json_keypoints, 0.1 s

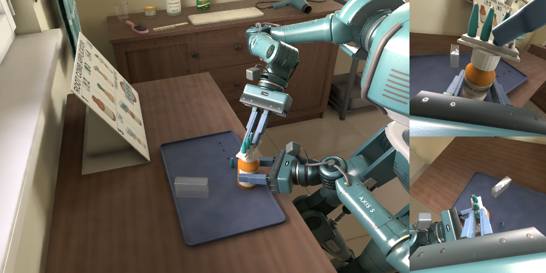R 426 5 144, 45 50 -74, 74 -67 0, 11. L 438 13 51, 84 -49 -25, -50 -86 0, 52. Base. Camera 608 638 637, -9 -80 -59, -99 14 -4
{"right": {"points": [372.0, -55.0, 233.2, 414.8, 15.3, 144.5, 437.5, -5.5, 144.3]}, "left": {"points": [337.4, 71.0, 80.4, 419.9, -18.5, 50.5, 456.0, 43.8, 50.6]}, "base": [0.0, 0.0, 0.000]}

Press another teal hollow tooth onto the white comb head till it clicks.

{"right": {"points": [371.1, -54.9, 238.6, 410.2, 19.3, 150.2, 441.8, -9.6, 150.3]}, "left": {"points": [337.9, 71.9, 77.2, 421.8, -14.7, 46.0, 455.2, 43.5, 46.1]}}
